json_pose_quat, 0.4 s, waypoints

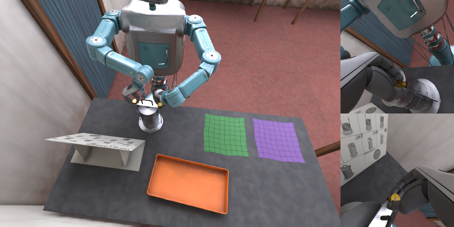R 494 -62 235, -1 10 -99, 2 -99 -10, 18, tips 14 28 125, 22 59 125, 4 62 125. L 491 91 234, 0 -11 -99, 72 69 -8, 18, tips 14 -28 124, 21 -60 126, 4 -63 126. Base. Camera 988 185 965, -51 -4 -86, -10 99 2
{"right": {"position": [0.494, -0.062, 0.235], "rotation": [0.050, -0.999, -0.012, 0.002], "gripper": 0.018, "thumb": [0.014, 0.028, 0.125], "index": [0.022, 0.059, 0.125], "middle": [0.004, 0.062, 0.125]}, "left": {"position": [0.491, 0.091, 0.234], "rotation": [0.020, 0.392, 0.918, -0.051], "gripper": 0.018, "thumb": [0.014, -0.028, 0.124], "index": [0.021, -0.060, 0.126], "middle": [0.004, -0.063, 0.126]}, "base": [0.000, 0.000, 0.000]}

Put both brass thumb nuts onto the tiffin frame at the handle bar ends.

{"right": {"position": [0.494, -0.061, 0.255], "rotation": [0.055, -0.988, -0.146, -0.006], "gripper": 0.028, "thumb": [0.014, 0.022, 0.125], "index": [0.022, 0.066, 0.125], "middle": [0.004, 0.069, 0.125]}, "left": {"position": [0.492, 0.091, 0.255], "rotation": [0.013, 0.269, 0.962, -0.049], "gripper": 0.027, "thumb": [0.014, -0.023, 0.124], "index": [0.022, -0.067, 0.125], "middle": [0.003, -0.069, 0.125]}}
